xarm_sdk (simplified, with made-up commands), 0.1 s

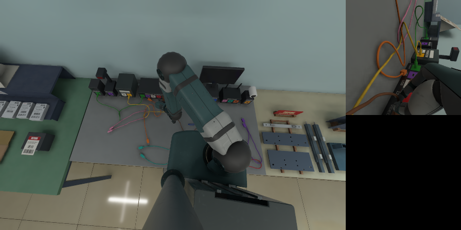R 415 317 43, 73 -3 -68, 2 100 -2, 0, tips 15 37 123, 17 54 126, 7 45 63. Base. Head 9 69. Camera -10 183 903, 36 5 -93, 15 -99 0
arm.set_servo_cartesian([414.9, 317.2, 43.5, -178.4, 47.1, 180.0])
arm.set_gripper_position(0)
arm.move_thumb(15.2, 37.3, 123.3)
arm.move_index(16.6, 54.4, 125.7)
arm.move_middle(6.8, 44.6, 63.2)
base.move(0.0, 0.0, 0.0)
head.move(8.5, 68.8)

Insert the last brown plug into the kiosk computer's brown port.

arm.set_servo_cartesian([421.8, 318.8, 47.7, -178.8, 47.7, 179.4])
arm.move_thumb(17.3, 55.5, 116.1)
arm.move_index(20.4, 33.1, 116.1)
arm.move_middle(6.8, 44.6, 63.0)
